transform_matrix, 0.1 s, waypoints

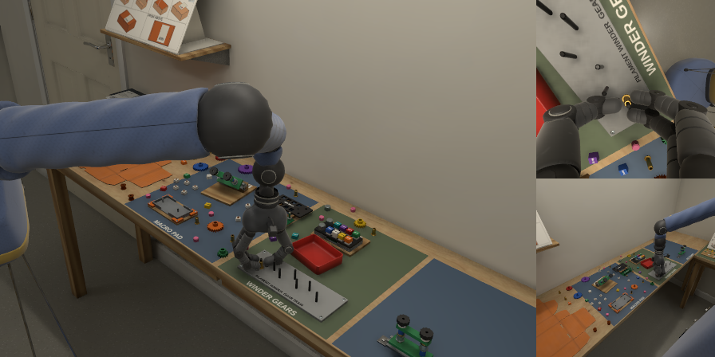R 691 -280 812, -9 -5 -99, -97 24 7, 9, tips 0 -17 159, 15 16 160, -15 13 159. Base. Camera 224 -1321 1699, 37 79 -49, 91 -42 1
matrix: -0.236 -0.968 -0.088 0.691 -0.969 0.241 -0.047 -0.280 0.067 0.074 -0.995 0.812; gripper: 0.009; thumb: 0.000 -0.017 0.159; index: 0.015 0.016 0.160; middle: -0.015 0.013 0.159
base: 0.000 0.000 0.000

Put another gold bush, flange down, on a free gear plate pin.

matrix: -0.238 -0.967 -0.086 0.691 -0.969 0.242 -0.039 -0.280 0.058 0.074 -0.996 0.812; gripper: 0.013; thumb: 0.000 -0.018 0.159; index: 0.015 0.018 0.160; middle: -0.015 0.016 0.160
base: 0.000 -0.001 0.000
